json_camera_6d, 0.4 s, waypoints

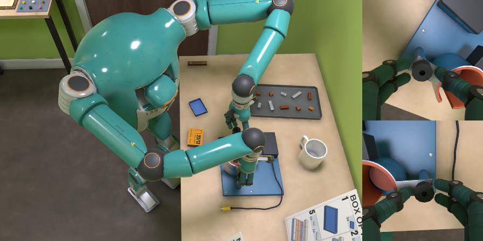R 215 185 1234, 2 55 84, 1 84 -55, 32, tips 0 -25 146, 12 24 146, -12 25 146. L 210 32 1337, 4 61 79, 53 66 -53, 33, tips 0 26 146, 12 -24 147, -12 -25 146. Base. Camera 1262, -2 -55 -84
{"right": {"position": [0.215, 0.185, 1.234], "rotation": [1.000, -0.016, -0.013, 0.007, 0.836, -0.549], "gripper": 0.032, "thumb": [0.000, -0.025, 0.146], "index": [0.012, 0.024, 0.146], "middle": [-0.012, 0.025, 0.146]}, "left": {"position": [0.210, 0.032, 1.337], "rotation": [0.846, -0.442, 0.299, 0.532, 0.657, -0.534], "gripper": 0.033, "thumb": [0.000, 0.026, 0.146], "index": [0.012, -0.024, 0.147], "middle": [-0.012, -0.025, 0.146]}, "base": [0.000, 0.000, 0.000]}

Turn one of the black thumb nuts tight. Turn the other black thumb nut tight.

{"right": {"position": [0.213, 0.185, 1.234], "rotation": [0.586, -0.686, 0.431, 0.810, 0.481, -0.335], "gripper": 0.031, "thumb": [0.000, -0.025, 0.146], "index": [0.012, 0.023, 0.146], "middle": [-0.012, 0.025, 0.146]}, "left": {"position": [0.210, 0.031, 1.338], "rotation": [0.078, -0.789, 0.609, 0.996, 0.041, -0.075], "gripper": 0.033, "thumb": [0.000, 0.025, 0.146], "index": [0.012, -0.024, 0.147], "middle": [-0.012, -0.025, 0.146]}, "base": [0.000, 0.000, -0.001]}
